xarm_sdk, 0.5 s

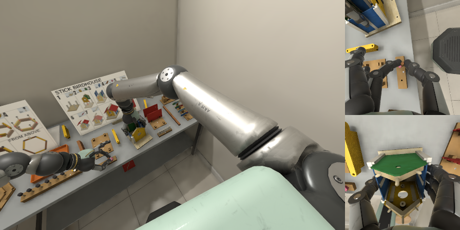R 631 7 67, -1 0 -100, 34 -94 0, 91, tips 0 -58 146, 23 50 147, 0 51 147, -23 50 147. L 489 172 75, 23 -52 -82, -96 0 -26, 2, tips 0 11 144, 23 -81 144, 0 -9 146, -23 -81 144. Base. Camera 128 -29 682, 62 -27 -74, -39 -92 0
right.set_servo_cartesian([630.8, 6.9, 66.7, 179.9, 0.4, 20.1])
right.set_gripper_position(616)
right.move_thumb(0.0, -57.7, 145.9)
right.move_index(23.0, 50.3, 147.1)
right.move_middle(0.0, 51.4, 146.7)
right.move_ring(-23.0, 49.8, 146.8)
left.set_servo_cartesian([488.9, 172.3, 74.9, -162.1, -30.4, -99.2])
left.set_gripper_position(15)
left.move_thumb(0.0, 11.3, 144.4)
left.move_index(23.0, -81.3, 143.5)
left.move_middle(0.0, -8.7, 146.4)
left.move_ring(-23.0, -81.1, 144.1)
base.move(0.0, 0.0, 0.0)

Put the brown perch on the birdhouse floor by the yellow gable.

right.set_servo_cartesian([630.8, 7.2, 66.5, 179.9, 0.3, 20.1])
right.set_gripper_position(501)
right.move_thumb(0.0, -31.2, 144.5)
right.move_index(23.0, 35.5, 146.2)
right.move_middle(0.0, 32.0, 146.2)
right.move_ring(-23.0, 33.4, 146.0)
left.set_servo_cartesian([465.9, 83.3, 71.8, -147.3, 0.3, -118.3])
left.set_gripper_position(0)
left.move_thumb(0.0, 3.9, 141.1)
left.move_index(23.0, -78.2, 144.6)
left.move_middle(0.0, 3.1, 141.2)
left.move_ring(-23.0, -80.8, 144.4)
base.move(0.0, 0.1, 0.0)
